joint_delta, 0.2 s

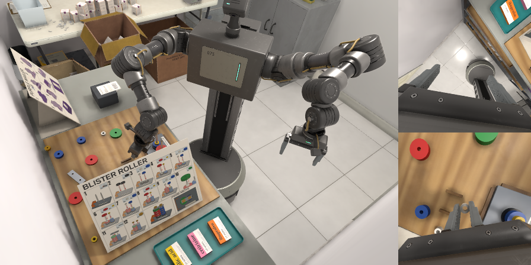R joints 105 9 -132 87 -71 12 74, 563 -237 63, 0 -34 -94, -100 2 -1, 21. L joints -29 140 32 103 -69 38 137, 479 414 315, 0 0 -100, 0 -100 0, 110. Torso joints 736. Base. Camera 1188 245 1090, -63 -19 -75, -37 93 8

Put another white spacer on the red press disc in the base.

R563488525593491513502479 L501500500500500500499500
